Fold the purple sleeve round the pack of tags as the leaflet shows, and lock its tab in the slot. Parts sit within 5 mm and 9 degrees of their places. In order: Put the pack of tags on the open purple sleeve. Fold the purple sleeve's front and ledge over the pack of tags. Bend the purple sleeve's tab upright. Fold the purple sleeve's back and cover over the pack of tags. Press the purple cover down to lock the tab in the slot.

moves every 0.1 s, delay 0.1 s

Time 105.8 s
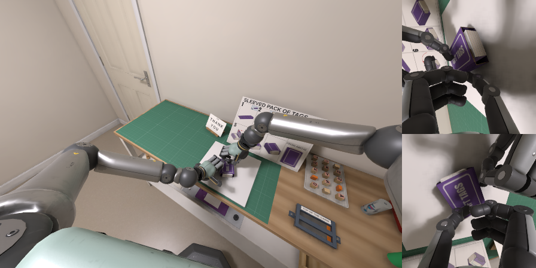C544 R538648353473596512412471538000t500495648i523511608m500512609r477511608e606552295 L522654345558560555456580459000t500500645i523489608m500488609r477489608e403588313

Rt500498501
R501498499 L499500499
R501496499t500499500 L498500499
R501495499t500502499 L498499499
R500495499t500505497 L498499499
Rt500505497
Rt500504498
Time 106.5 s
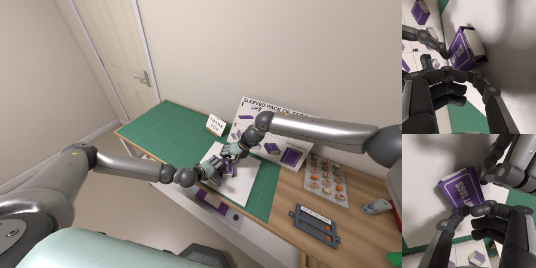C544 R539647353473596512412471538000t500496647i523511608m500512609r477511608e607551294 L521654345558560554456580459000t500500645i523489608m500488609r477489608e403587313

hold
hold
R504489498 L490493500
R508479497500501501500 L481484499
R515471493503505505500 L477471493498500502500
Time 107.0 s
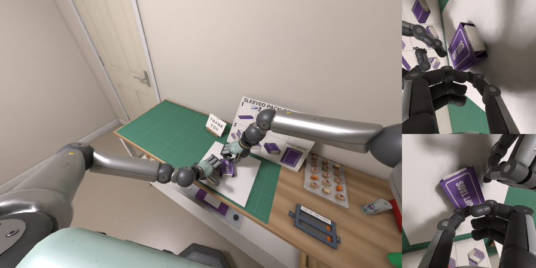C545 R540643353473596512412471538000t500499645i523511608m500512609r477511608e607550294 L518652345558560555456580459000t500500645i523489608m500488609r477489608e401586312

R523468487506509509500 L476462487496500505500e480467500
R529468484508511513500 L478457485495500506500e485462504
R531470483510513515500 L479458486495500506500e490462505
R531471482510514515500 L482468489496500505500
R528471483509513515500 L487477492497500504500
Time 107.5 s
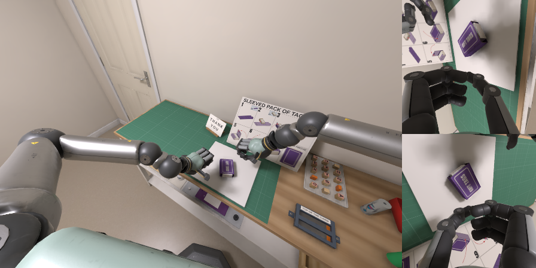C544 R553627347459585532429448548000t500499645i523511608m500512609r477511608e629549273 L506632339553568550450573453000t500500645i523489608m500488609r477489608e390570311

R521478487507510512500 L493488495
R514485491505507508500 L497496499
R506492496503504504500
hold
hold
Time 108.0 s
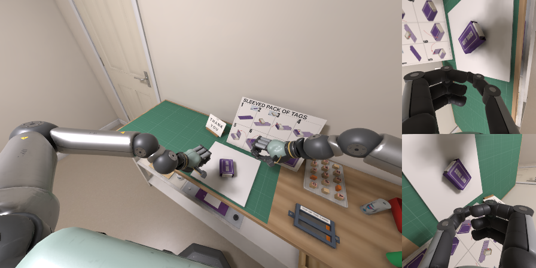C544 R562618343452574546446433551000t500499645i523511608m500512609r477511608e642552250 L503628338552571549448571452000t500500645i523489608m500488609r477489608e389565313

hold
Ri500500501 L500499498
R500499498t500490504i500504511m500503511r500504511
Rt500465508i500520531m500520531r500520531
Rt500444505i500546538m500546538r500547538
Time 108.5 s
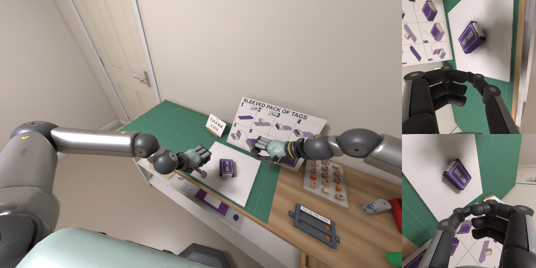C544 R562618342452574546446433551000t500496647i523512614m500513615r477512614e642552250 L503628338552571549448571452000t500500645i523489608m500488609r477489608e390565313

Rt500441499i500556526m500556526r500556526
Rt500450492i500541509m500540509r500541509
Ri500520500r500519500
Ri500510498m500509498r500510498
Ri500506499r500506499
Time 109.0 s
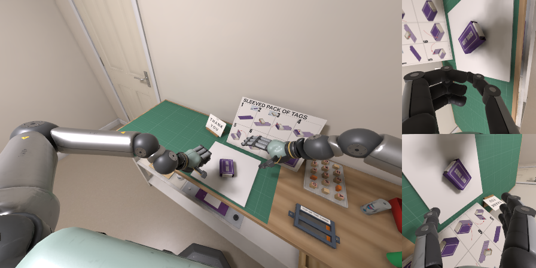C544 R562618342452574546446433551122t500429647i523570647m500569648r477569647e642552250 L503628338552571549448571452000t500500645i523489608m500488609r477489608e390565313

hold
Ri500501500 Lt500511504i500497511m500497511r500496511
Lt500535508i500480531m500481531r500480531
Lt500557505i500454538m500454538r500453538
Lt500558499i500444526m500444526r500444526
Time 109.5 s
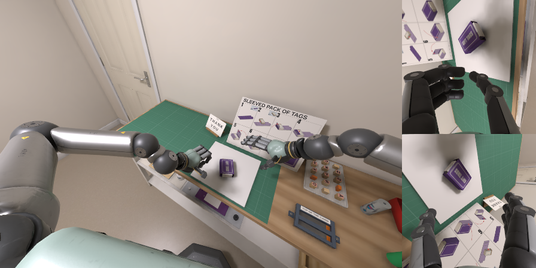C544 R562618342452574546446433551126t500425645i523574646m500574647r477574646e642552250 L503628338552571549448571452020t500517651i523480629m500479630r477480630e390565313

Lt500549493i500459510m500459510r500459510
Lt500531492m500481500r500481500
Li500491498m500492498r500491498
Li500495499
Lm500496499r500496499
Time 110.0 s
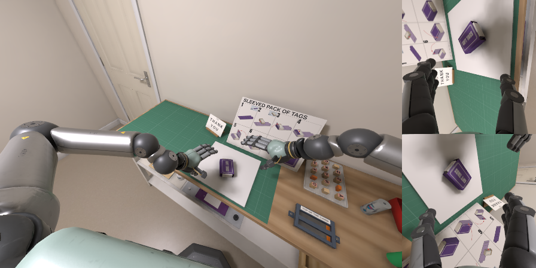C544 R562618342452574546446433551126t500424645i523574647m500574647r477574646e642552250 L503628338552571549448571452126t500574646i523429647m500429647r477429647e390565313

hold
hold
hold
hold
hold
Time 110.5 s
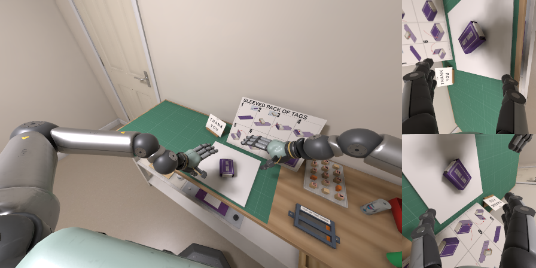C544 R562618342452574546446433551126t500424645i523574647m500574647r477574646e642552250 L503628338552571549448571452126t500575645i523426647m500426647r477426647e390565313

hold
hold
hold
hold
hold
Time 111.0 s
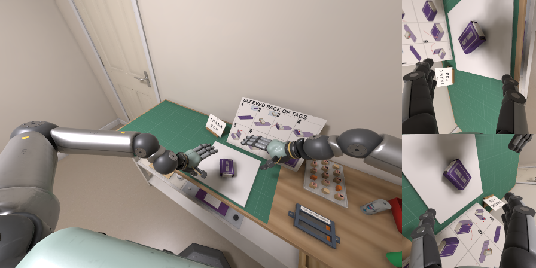C544 R562618342452574546446433551126t500424645i523574647m500574647r477574646e642552250 L503628338552571549448571452126t500576645i523426647m500426647r477426647e390565313

done
